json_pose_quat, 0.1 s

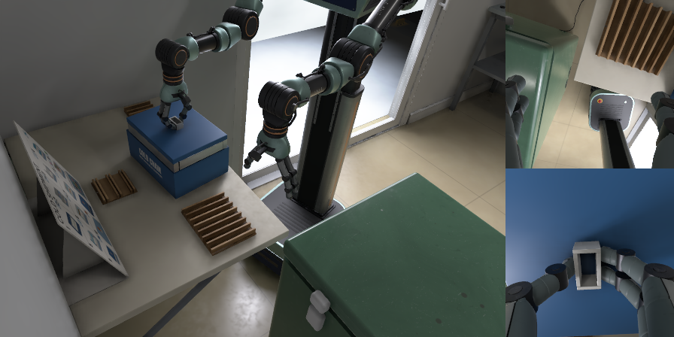R 611 -179 1026, 1 -1 -100, 99 -13 1, 19, tips 0 -20 145, 12 16 146, -12 16 147. L 656 238 1086, 0 0 -100, 0 -100 0, 126, tips 0 75 145, 12 -74 147, -12 -74 147. Base. Camera 1313 683 1806, -60 -46 -66, -65 76 7
{"right": {"position": [0.611, -0.179, 1.026], "rotation": [0.006, 0.750, 0.661, 0.002], "gripper": 0.019, "thumb": [0.000, -0.020, 0.145], "index": [0.012, 0.016, 0.146], "middle": [-0.012, 0.016, 0.147]}, "left": {"position": [0.656, 0.238, 1.086], "rotation": [0.000, -1.000, 0.000, 0.001], "gripper": 0.126, "thumb": [0.000, 0.075, 0.145], "index": [0.012, -0.074, 0.147], "middle": [-0.012, -0.074, 0.147]}, "base": [0.000, 0.000, 0.000]}

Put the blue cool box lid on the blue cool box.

{"right": {"position": [0.610, -0.179, 1.024], "gripper": 0.021, "thumb": [0.000, -0.022, 0.145], "index": [0.012, 0.018, 0.146], "middle": [-0.012, 0.018, 0.147]}, "left": {"rotation": [0.001, -1.000, 0.000, 0.001]}}
